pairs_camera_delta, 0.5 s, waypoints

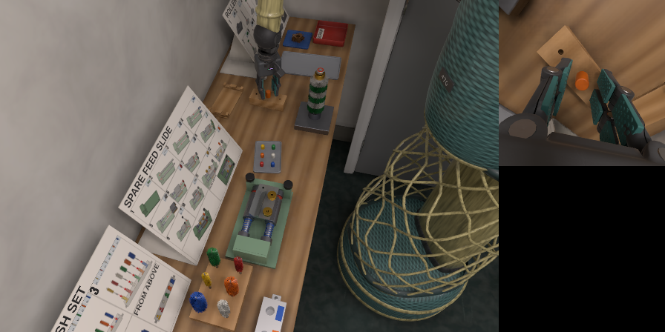R 67 -273 1356, 5 58 81, -96 24 -11, 37. Base. Camera 1021, -5 -58 -82

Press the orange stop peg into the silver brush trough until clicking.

position x=+0 y=+0 z=+0 rotation rx=+0.5 ry=+0.1 rz=-0.1 grip=-37 | base forward=+0 left=+0 turn_left=+0.0
